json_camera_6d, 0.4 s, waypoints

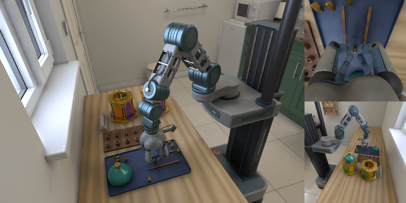R 11 250 889, 7 84 54, -43 51 -74, 25, tips 0 -22 157, 22 0 158, 0 22 158, -22 0 158. Base. Camera 730, -7 -84 -54
{"arm": {"position": [0.011, 0.250, 0.889], "rotation": [0.898, 0.181, -0.400, -0.434, 0.510, -0.743], "gripper": 0.025, "thumb": [0.000, -0.022, 0.157], "index": [0.022, 0.000, 0.158], "middle": [0.000, 0.022, 0.158], "ring": [-0.022, 0.000, 0.158]}, "base": [0.000, 0.000, 0.000]}

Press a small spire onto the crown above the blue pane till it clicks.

{"arm": {"position": [0.011, 0.258, 0.894], "rotation": [0.898, 0.182, -0.400, -0.434, 0.508, -0.744], "gripper": 0.019, "thumb": [0.000, -0.017, 0.157], "index": [0.016, 0.000, 0.158], "middle": [0.000, 0.016, 0.158], "ring": [-0.016, 0.000, 0.158]}, "base": [0.000, 0.000, 0.000]}
